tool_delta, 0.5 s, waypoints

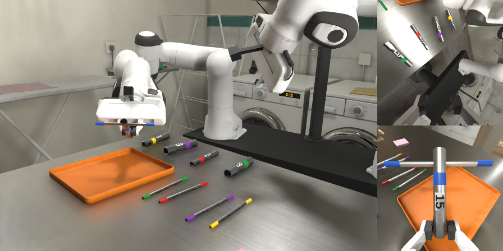R -165 299 943, 0 58 -82, -100 -2 -1, 21. L 178 136 917, -29 80 53, -21 -59 78, 36. Camera 1244, 0 29 96, 100 -1 0

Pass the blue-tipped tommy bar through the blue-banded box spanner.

R476517532493498504480 L500501500
